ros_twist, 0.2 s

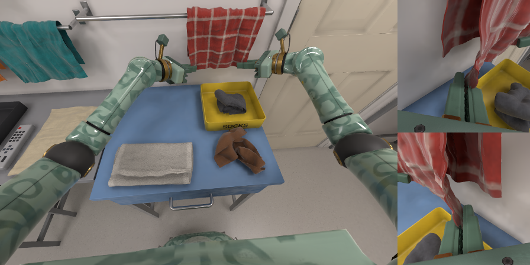R 706 -215 951, 58 74 -34, 79 -62 0, 2. L 703 -29 949, 59 -73 -34, -78 -62 0, 2. Base. Head -5 55. Camera 172 -6 1281, 57 -5 -82, -9 -100 0

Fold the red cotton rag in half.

right_twist: {linear: {x: 0.000, y: 0.000, z: 0.000}, angular: {x: 0.00, y: 0.00, z: 0.00}}
right_gripper: {position: 0.000}
left_twist: {linear: {x: 0.000, y: 0.000, z: 0.000}, angular: {x: 0.00, y: 0.00, z: 0.00}}
left_gripper: {position: 0.000}
cmd_vel: {linear: {x: 0.000, y: 0.000}, angular: {z: 0.00}}
head: {pan: 0.00, tilt: 0.00}
